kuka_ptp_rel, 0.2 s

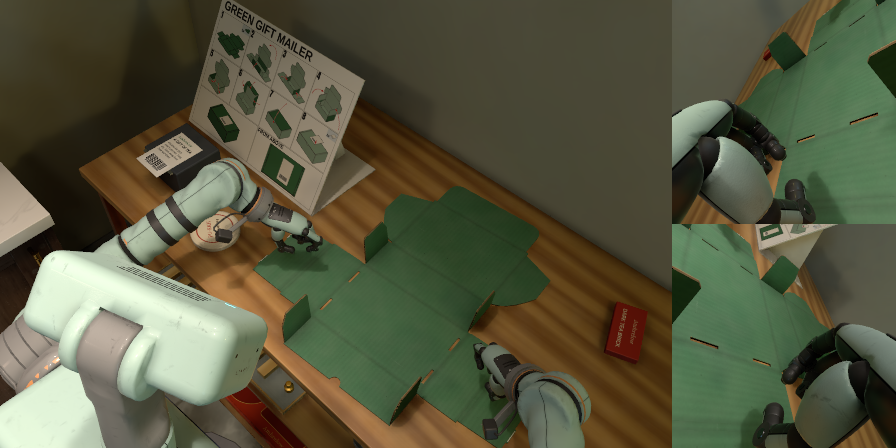R joints 38 43 -21 104 90 -75 2, 524 -142 883, 10 18 -98, 54 82 21, 11, tips 14 23 90, 15 56 91, 5 37 63. L joints 29 45 -5 99 103 -85 -10, 520 253 882, 10 -18 -98, -55 81 -21, 11, tips 14 -22 91, 14 -56 91, 5 -37 62. Torso joints 223. Base. Camera -9 -312 1865, 48 44 -76, 66 -75 -1

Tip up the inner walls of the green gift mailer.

R: PTP_REL {A1 -1.75, A2 1.83, A3 2.43, A4 -6.97, A5 4.72, A6 1.06, A7 -10.06}
L: PTP_REL {A1 0.11, A2 0.67, A3 2.08, A4 -9.71, A5 3.36, A6 -0.79, A7 -9.85}
L: GRIP(11.0)
